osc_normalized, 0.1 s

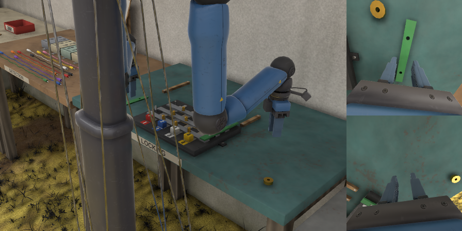R 400 -239 89, 0 0 -100, -60 -80 0, 32. L 294 430 51, 0 1 -100, 2 100 1, 38. Base. Camera -710 -920 769, 61 65 -44, 73 -68 0

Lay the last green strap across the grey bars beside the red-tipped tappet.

[0.000, 0.000, 0.000, 0.000, 0.000, 0.000, 0.33, -0.004, -0.003, -0.038, 0.000, 0.000, 0.000, 0.19, 0.000, 0.000, 0.000]
